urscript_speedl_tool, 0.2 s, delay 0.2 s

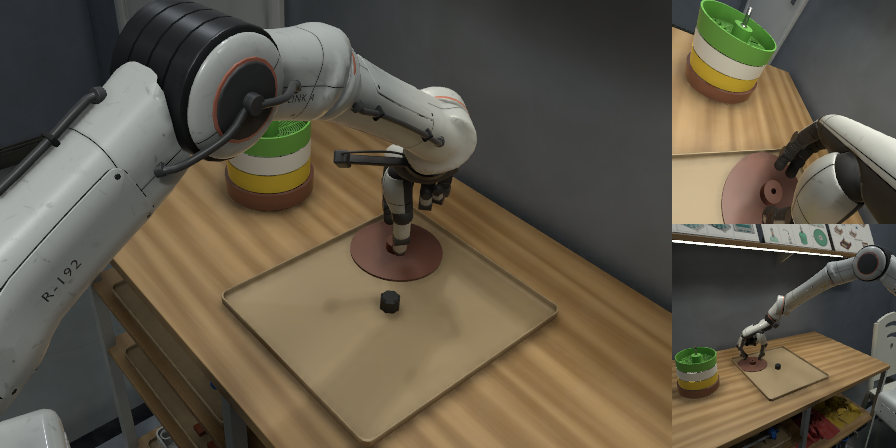R 120 709 905, 1 100 0, 3 0 100, 52, tips 21 30 177, 34 103 178, 9 103 178, -14 57 94, -30 56 85. Camera 1499, 2 61 79, 100 -3 0

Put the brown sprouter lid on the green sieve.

speedl(in_tool([0.001, -0.001, 0.022, 0.00, 0.00, 0.00]), a=5)
rq_move(178)
set_thumb([0.000, 0.015, 0.000])
set_index([0.000, -0.013, 0.000])
set_middle([0.000, -0.013, 0.000])
set_ring([0.000, 0.000, 0.000])
set_little([0.000, 0.000, 0.000])
